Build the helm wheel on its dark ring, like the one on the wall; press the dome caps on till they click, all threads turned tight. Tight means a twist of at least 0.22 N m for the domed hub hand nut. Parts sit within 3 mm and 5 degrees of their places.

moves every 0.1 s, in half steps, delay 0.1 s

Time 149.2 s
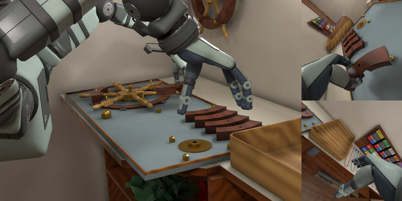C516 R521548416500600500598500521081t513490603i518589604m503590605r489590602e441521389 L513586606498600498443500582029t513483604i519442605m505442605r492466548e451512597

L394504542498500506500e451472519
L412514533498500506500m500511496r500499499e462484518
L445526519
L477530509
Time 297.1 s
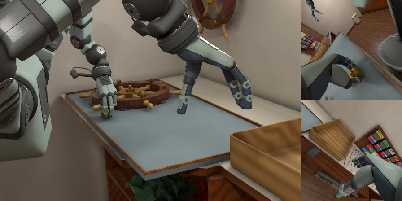C516 R521547416500600500598500521081t513490603i518589604m503590605r489590602e442521389 L456598587501600499458501591027t513481604i520442606m505442605r491466550e443495580

L508454530502460501500t501489497r500499498e445470494
L511462543500446500500t501487497i499508498m500506498r500499498
L511474549500438500500t501486497m500507498
L513484553500434500500t501485497i499509498r500499499
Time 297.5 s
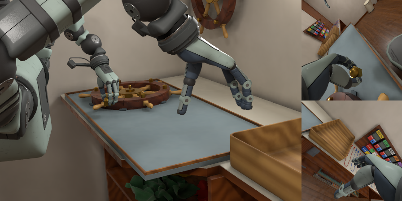C516 R520547416500600500598500521081t513490603i518589604m503590605r489590602e442521389 L458591595500600500429500571027t513481604i520442605m506442605r491465548e432490580

L515486551500432500500r500499499
L514486548500432500500
L513486547500434500500t502485496r500499499
L511488543501434498500
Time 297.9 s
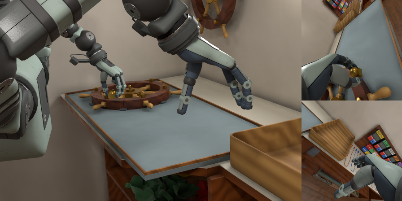C516 R521548416500600500598500521081t513490603i518589604m503590605r489590602e442521389 L461588605500600499404500529026t513481605i521442606m506442605r491464547e429488578

L509488542503434500500
L511488540502434501500
L510490537500434500500e532502456
L510490535501434498500e541506451
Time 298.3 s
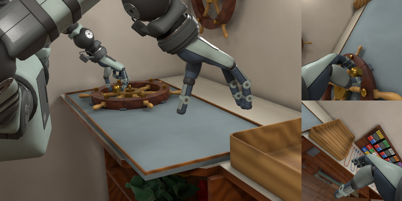C516 R521547416500600500598500521081t513490603i518589604m503590605r489590602e442521389 L464586614499600500402499481026t513481604i521442606m506442605r491464547e432487571

L509490533500434500500e545510443
L509490533500434500500
L509492533501434498500
L509492533501434498500
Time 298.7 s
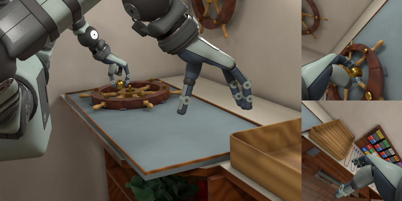C516 R521548416500600500598500521081t513490603i518589604m503590605r489590602e442521389 L466584621499600500422500438026t513481604i521442606m506442605r491464547e442490558

L508492530500434500500
L507490529500432500500
L507492529500432500500e533530454
L507492529501432498500e511512478
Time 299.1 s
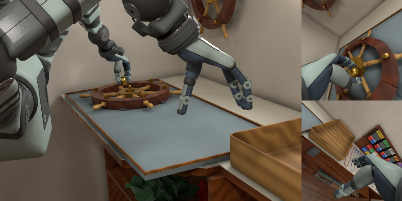C516 R521548415500600500598500521081t513490603i518589604m503590605r489590602e442521389 L468583627499600500459499409026t513481604i521442606m506442605r491464547e451497547

L506492531501434498500e498498499
L506490531501434498500e497496513
L507492529501432498500e512506517
L508492528503432500500
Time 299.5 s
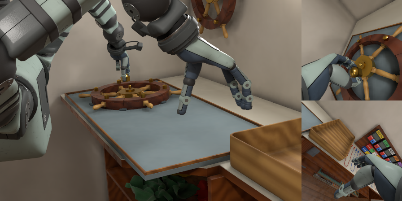C516 R521547416500600500598500521081t513490603i518589604m503590605r489590602e442521389 L470581633500600500507500400026t513481604i521442606m506442605r491464547e451497549

L508492528502434501500
L507494529500434500500
L505494528501434498500
L504504527501438498500
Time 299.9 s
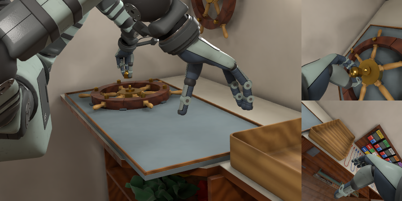C516 R521548415500600500598500521081t513490603i518589604m503590605r489590602e442521389 L472580639499600500552501415026t513481604i521442606m506443605r491464547e458502555

L504516524500446500500
L502528517500464500500
L501532508500484500500
L497522503
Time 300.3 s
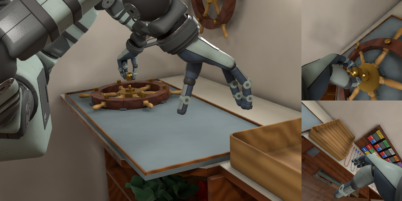C516 R521548416500600500598500521081t513490603i518589604m503590605r489590602e441521389 L473585642499600500574501432026t513481604i521442606m506443605r491464547e462506563

hold
L496500499500500500500
hold
hold
L496502502498500499500
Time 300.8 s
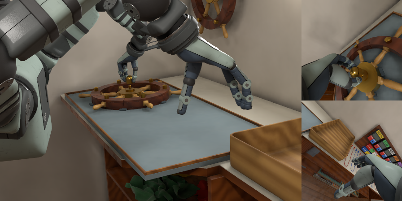C516 R521548416500600500598500521081t513490603i518589604m503590605r489590602e441521389 L472586642499600500574501433026t513481604i521442606m506443605r491464547e462507564

L493506502496500499500
L493510502
L496510502497500500500
L499510502
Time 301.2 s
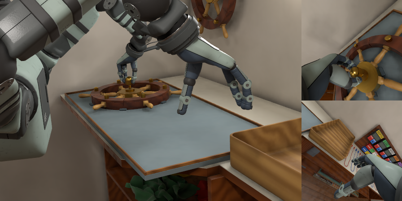C516 R521547416500600500598500521081t513490603i518589604m503590605r489590602e442521389 L471588642499600498574500433026t513481604i521442606m506443605r491464547e462507565

L499508502
L497508500
L497508500
L497506500
